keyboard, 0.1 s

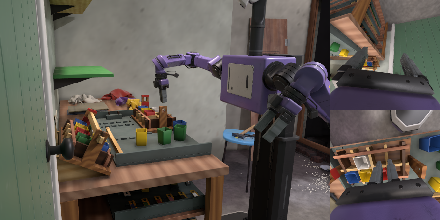R -5 305 1574, 10 99 6, 37 2 -93, 18. L 310 260 837, -57 82 5, -8 0 -100, 94. Base. Camera 470, 0 23 97, 100 -1 0

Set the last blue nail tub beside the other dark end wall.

R> d11 r5 s20 q1 j1
